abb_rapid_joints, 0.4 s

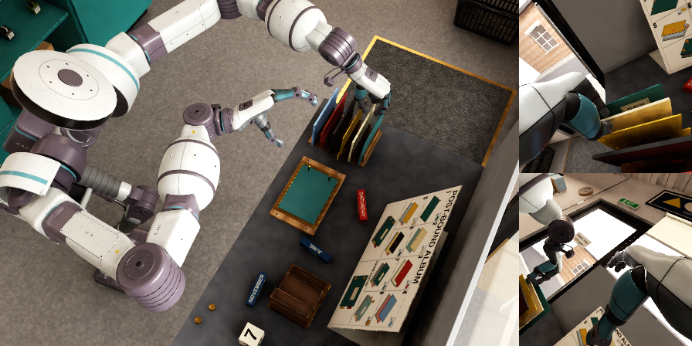R joints 149 26 -96 128 12 -82 80, 711 135 1167, 87 6 -49, 42 43 80, 119, tips 22 -22 146, 30 139 148, 6 139 150. L joints -49 123 97 90 71 -63 33, 906 354 988, 10 -3 -99, -99 5 -10, 4, tips 21 -41 153, 24 -75 154, 9 -55 93. Torso joints 274. Base. Camera 845 -683 2372, -14 47 -87, 97 25 -1
T_ROB_R: MoveAbsJ [149.4,25.5,-96.5,127.6,12.2,-82.1,79.8], vmax, fine, tool0;
T_ROB_R: g_MoveTo 119.0;
T_ROB_R: Set_thumb [21.8,-22.3,146.3];
T_ROB_R: Set_index [29.8,138.7,148.2];
T_ROB_R: Set_middle [5.7,139.4,149.5];
T_ROB_L: MoveAbsJ [-48.6,122.8,96.8,89.9,71.4,-63.4,33.5], vmax, fine, tool0;
T_ROB_L: g_MoveTo 3.7;
T_ROB_L: Set_thumb [21.4,-40.5,153.0];
T_ROB_L: Set_index [24.1,-74.7,154.5];
T_ROB_L: Set_middle [8.6,-54.6,92.9];
Set_torso [274.4];
Set_base [0.0,0.0,0.0];

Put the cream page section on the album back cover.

T_ROB_R: MoveAbsJ [149.5,25.5,-96.3,127.5,12.4,-82.0,79.7], vmax, fine, tool0;
T_ROB_R: Set_thumb [21.9,-22.5,146.2];
T_ROB_R: Set_index [29.8,138.8,147.6];
T_ROB_R: Set_middle [5.7,140.3,148.9];
T_ROB_L: g_MoveTo 0.0;
T_ROB_L: Set_thumb [21.5,-46.3,153.0];
T_ROB_L: Set_index [24.1,-70.7,154.5];
T_ROB_L: Set_middle [8.6,-54.4,92.1];
